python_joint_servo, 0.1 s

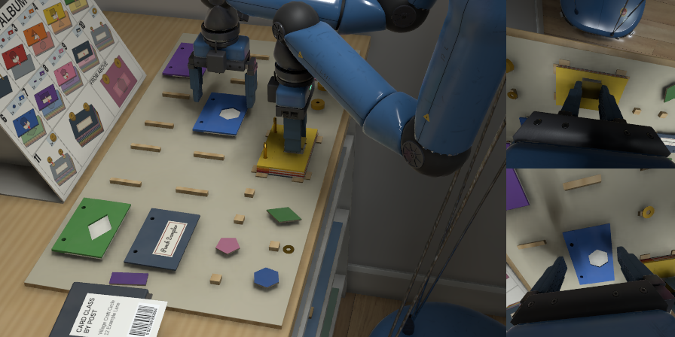R joints -12 20 82 0 -102 -80, 545 -116 50, 0 0 -100, -100 -3 0, 94. L joints -38 5 102 0 -107 39, 383 -18 48, 0 0 -100, -3 100 0, 33. Torso joints 730. Base. Camera 105 1167 918, 23 -76 -61, -96 -27 -2
right.servo_j([-0.210, 0.344, 1.431, 0.001, -1.776, -1.393])
right.gripper.move(0.094)
left.servo_j([-0.657, 0.087, 1.776, 0.000, -1.868, 0.683])
left.gripper.move(0.033)
torso.move(0.730)
base.move(0.000, 0.000, 0.000)

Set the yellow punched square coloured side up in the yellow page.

left.servo_j([-0.657, 0.085, 1.763, 0.000, -1.851, 0.681])
left.gripper.move(0.030)
